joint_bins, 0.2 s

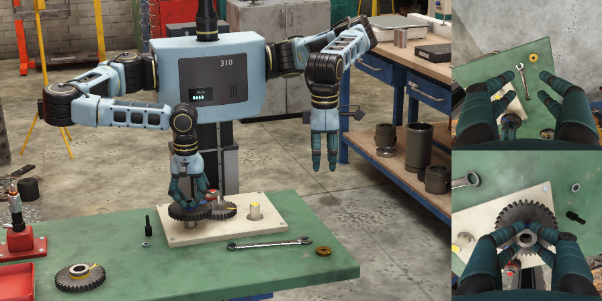R joints 87 47 -97 122 -96 83 2, 381 -131 90, -1 1 -100, -28 -96 0, 4, tips 20 -10 128, 19 11 129, -19 14 130, -19 -16 131. L joints 116 28 -115 75 -65 85 23, 556 163 227, 0 0 -100, 96 -30 0, 37, tips 19 27 131, 19 -27 131, -19 -26 131, -19 27 131. Torso joints 715. Base. Camera 1954 -373 796, -92 20 -34, 23 97 -4

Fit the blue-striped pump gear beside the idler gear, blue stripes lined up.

126 128 127 128 125 126 128 0 128 128 128 128 128 128 128 128 128 128 128 128 128 128 128 128 128 128 128 85 128 128 128 128 128 128 128 128 128 128 128 128 128 128 128 128
